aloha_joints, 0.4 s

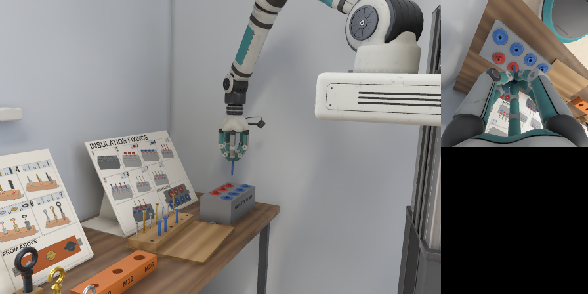R joints 40 51 94 0 35 -107, 493 -360 199, 0 0 -100, 39 92 0, 9, tips 0 -12 146, 11 -4 146, 7 10 146, -7 10 146, -12 -4 146. Torso joints 864. Base. Camera 99 858 432, 34 -93 -15, -94 -35 3
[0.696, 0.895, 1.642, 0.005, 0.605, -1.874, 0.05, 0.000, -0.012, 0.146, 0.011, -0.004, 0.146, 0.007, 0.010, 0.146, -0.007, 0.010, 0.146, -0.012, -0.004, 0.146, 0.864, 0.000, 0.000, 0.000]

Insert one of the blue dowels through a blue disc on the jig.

[0.801, 0.938, 1.558, 0.004, 0.647, -1.969, 0.00, 0.000, -0.004, 0.141, 0.001, -0.001, 0.140, 0.001, 0.002, 0.139, 0.000, 0.001, 0.139, -0.002, 0.000, 0.140, 0.864, 0.000, 0.000, 0.000]
